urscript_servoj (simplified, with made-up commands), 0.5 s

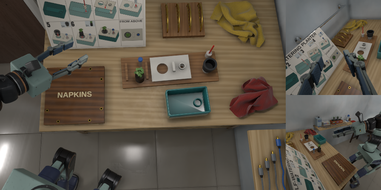R joints -59 -11 -26 126 -79 48 -76, 525 69 352, 83 -29 -47, -35 -94 -5, 55. Torso joints 253. Base. Camera 318 -257 1105, 22 10 -97, 42 -91 0
servoj([-1.0272, -0.1907, -0.4506, 2.1975, -1.3859, 0.8443, -1.3318])
rq_move(153)
set_torso([0.253])
set_base([0.000, 0.000, 0.0000])

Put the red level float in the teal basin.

servoj([-0.8241, 0.1565, -0.6143, 2.0043, -1.3051, 0.5689, -1.3327])
